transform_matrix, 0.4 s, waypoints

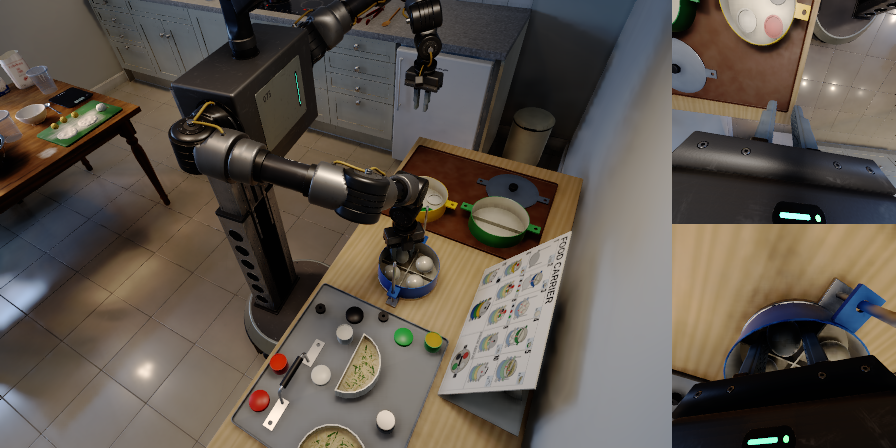R 490 -31 36, 0 0 -100, 81 59 0, 42. L 403 395 293, 0 0 -100, -99 15 0, 22. Base. Camera 669 -748 1013, -33 58 -75, 91 42 -7
right matrix: -0.587 0.810 -0.004 0.490 0.810 0.587 0.001 -0.031 0.003 -0.003 -1.000 0.036; gripper: 0.042
left matrix: -0.154 -0.988 0.000 0.403 -0.988 0.154 -0.002 0.395 0.002 0.000 -1.000 0.293; gripper: 0.022
base: 0.000 0.000 0.000

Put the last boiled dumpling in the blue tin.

right matrix: -0.581 0.814 -0.004 0.491 0.814 0.581 0.000 -0.032 0.002 -0.003 -1.000 0.035; gripper: 0.056
left matrix: -0.163 -0.987 -0.001 0.403 -0.987 0.163 0.003 0.395 -0.003 0.001 -1.000 0.293; gripper: 0.025
